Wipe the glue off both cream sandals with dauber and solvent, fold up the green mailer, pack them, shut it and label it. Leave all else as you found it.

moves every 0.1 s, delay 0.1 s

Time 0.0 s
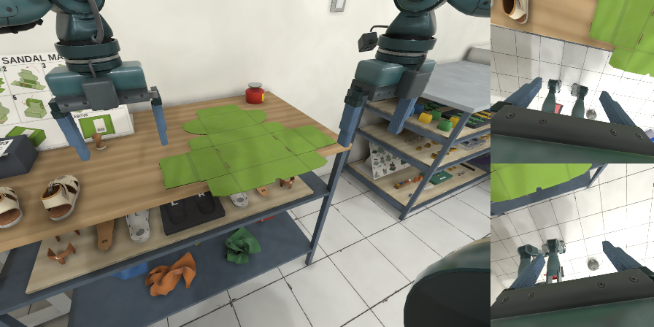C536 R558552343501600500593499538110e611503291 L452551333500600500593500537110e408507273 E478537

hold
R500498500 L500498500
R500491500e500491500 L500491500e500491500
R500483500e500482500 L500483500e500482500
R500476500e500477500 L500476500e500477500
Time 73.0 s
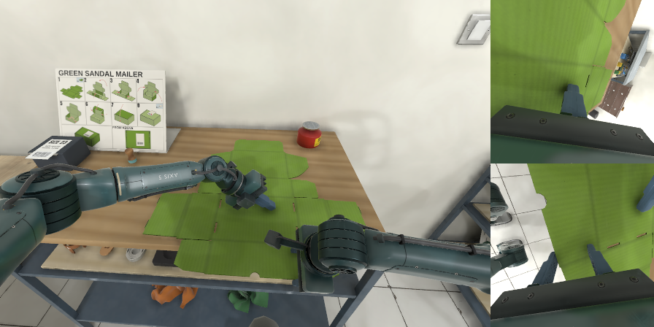C538 R529622318489593534506467594056e609572284 L522621361574567506567426495000e424564313 E504538

R501475508501500501500
R501470514501499502500
R501470522500499505500 L499509498
R501475527498499506500
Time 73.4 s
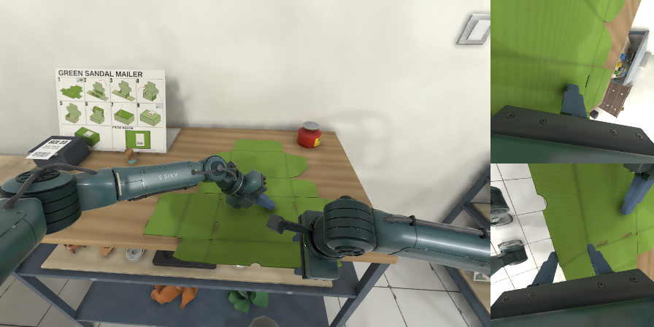C538 R529612321487593534506467594056e610567286 L522621361574567506567426495000e424564313 E504538

R502483531495499505500
R503491533492500503500
R503497534491500501500
R503503534491500500500
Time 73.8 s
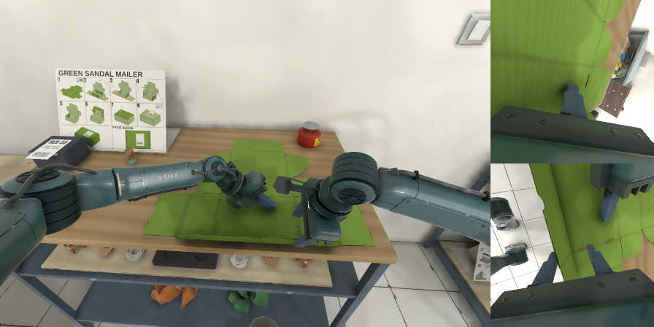C538 R530606333481595525506476597056e607563290 L522621361574567506567426495000e424564313 E504538

R502509533492501498500
R502516531492501496500
R502522528494501496500
R502524523496501497500
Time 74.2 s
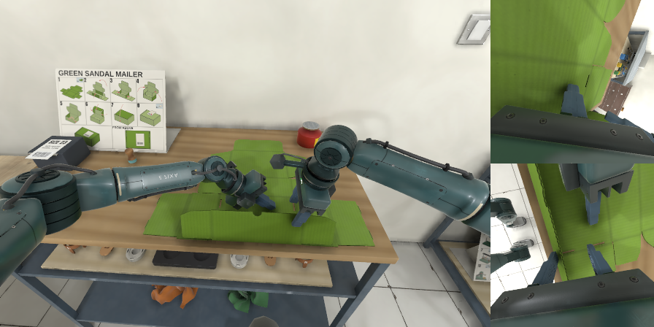C538 R531610346484598512506489599055e599563296 L522621361574567506567426495000e424564313 E504538

R502517514
R501510506500500499500
hold
R501507503
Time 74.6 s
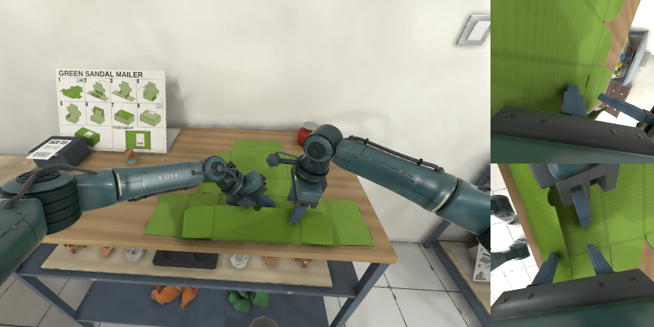C538 R531614351486599508507493600057e596564298 L522621361574567507567426495000e424564314 E504538

hold
hold
hold
hold
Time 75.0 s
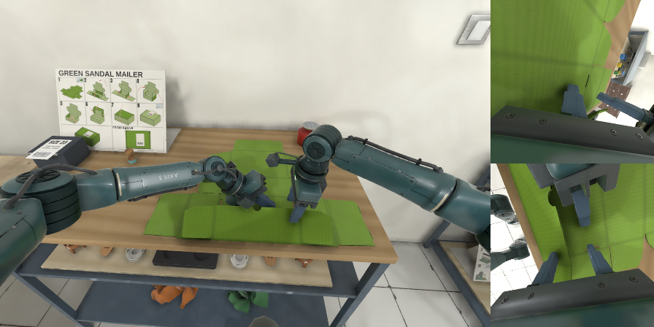C538 R531614351487599508507493600056e596564298 L522621361574567507567426495000e424564314 E504538

hold
R500484493501500496500e503488502
R501465486501501493500
R503459489501504494500
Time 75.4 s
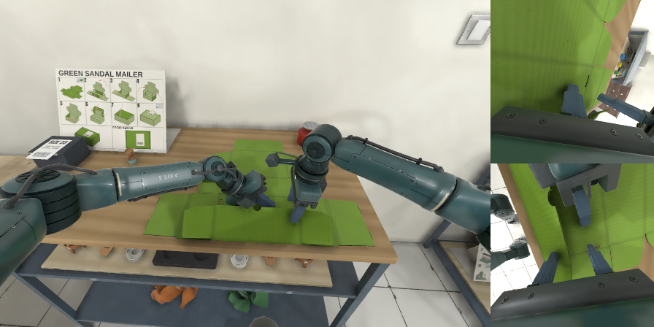C538 R531610349490599508506492600055e596560299 L522621361574567506567426495000e424564313 E504538

R507466496499508497500
R510479503498513499500
R512492506498517501500
R514499508498519502500
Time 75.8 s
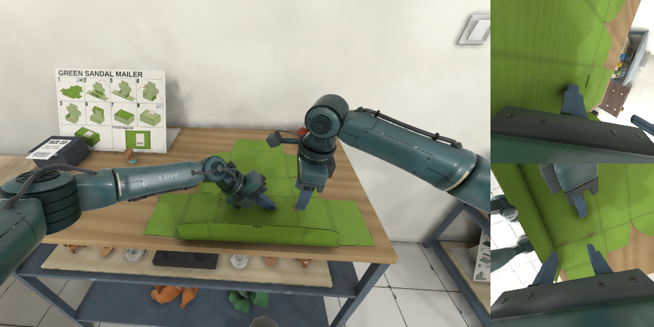C538 R534598347495600508520493598055e597555299 L522621361574567506567426495000e424564313 E504538

R515501508498519502500 L499508498
R515501509498519502500 L499501498
R515501509498519502500 L499495499500500502500
R513502508498519502500 L500493505504496502500
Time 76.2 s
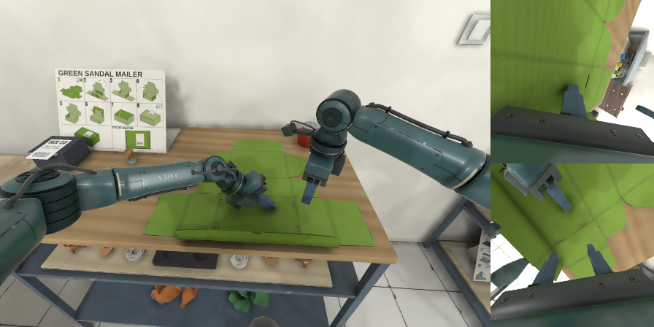C538 R541598351494600506548497588055e599556298 L522621360574568506568427495000e424563313 E504538

R513502508498519502500 L501494513508491501500
R512503509498519502500 L501499514509490500500
R511504509498519502500 L501503512508492500500
R510505509498519502500e501499500 L501509506
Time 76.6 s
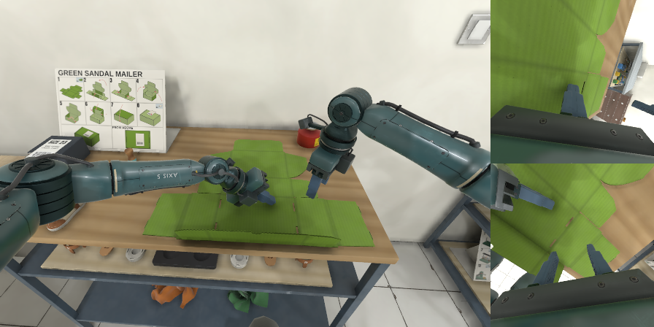C538 R546599355493600505571502571055e600557297 L522619365571567521569428495000e423558315 E504538

R509506510498519502500 L500513502
R509509513497519502500 L499511500
R509514516497519501500 L499510500
R508518519497519500500
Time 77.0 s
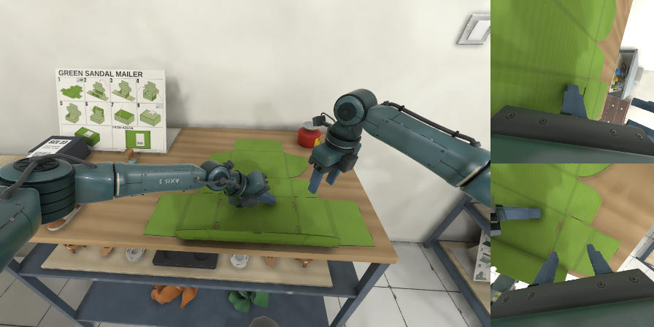C538 R550602360491600503588506548055e598558298 L523621366572565525568427495000e424559315 E504538

R505521520497519500500
R502524522497519501500
R500525521497519501500
R500526520497519500500
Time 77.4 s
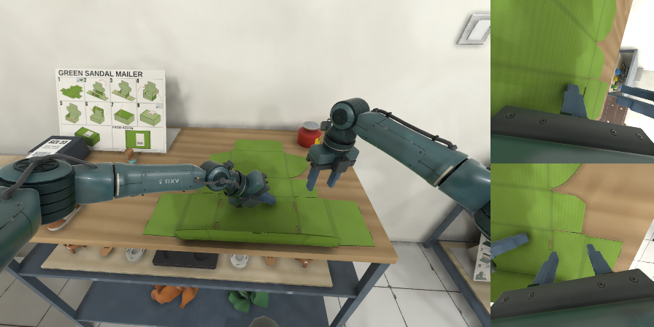C538 R552611368491600501597509521055e590560302 L523621366572565525568427495000e424559315 E504538

R500526518498517500500
R500526512499510500500
R500524506
R500516502
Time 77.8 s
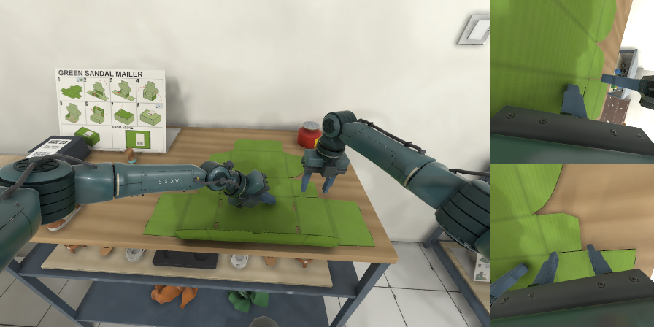C538 R552622374491600500600509501055e582563304 L523621366572565525568427495000e424559315 E504538

hold
hold
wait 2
R500501502
hold
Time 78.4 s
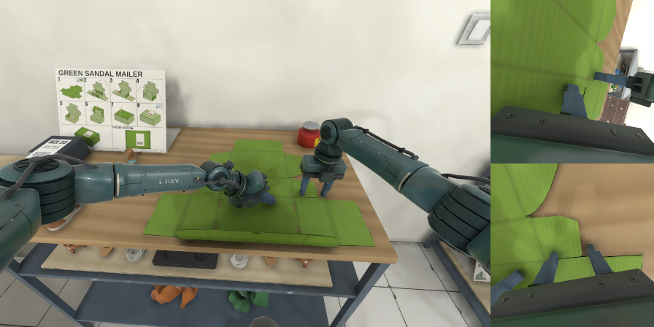C538 R552624374491600500600509501055e582564304 L523621366572565525568427495000e424559315 E504538

hold
hold
R500503501
R500504501
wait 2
R493503502
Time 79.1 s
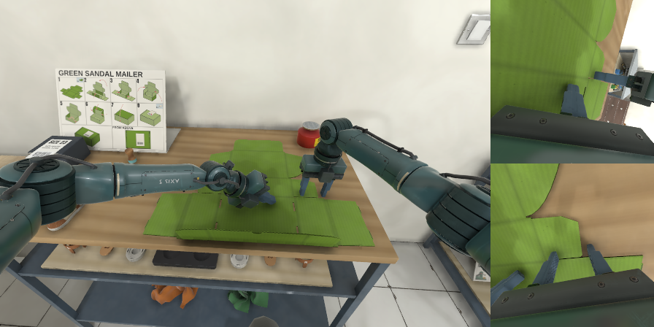C538 R552624374492600500600508501055e582564304 L523621366572565525568427495000e424559315 E504538

R487502503
R488502503
R494501502501500501500
R495498502507500502500
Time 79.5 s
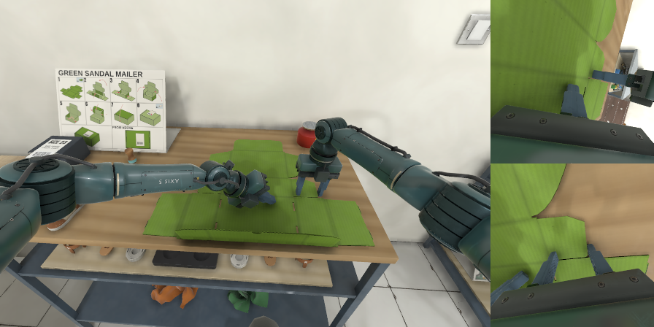C538 R549624375492600500600508500056e579564305 L523621366572565525568427495000e424559315 E504538

R495495502512501503500e529505487
R495493501513504507500e532505485
R495491502511507510500
R494488502508507513500
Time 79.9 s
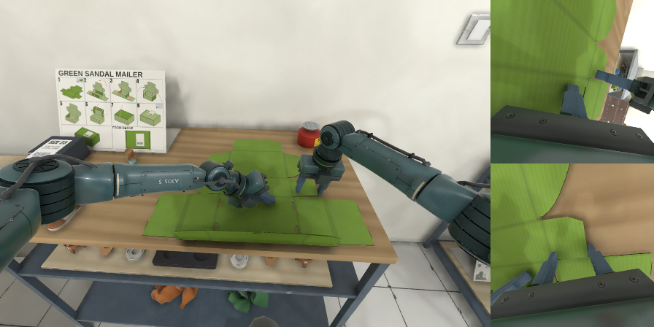C538 R548621375486597518599515496056e591566299 L523621366571565525568427495000e424559315 E504538

R491485502505506514500
R486483501502503513500
R480483502500500510495
R477491506499498501500
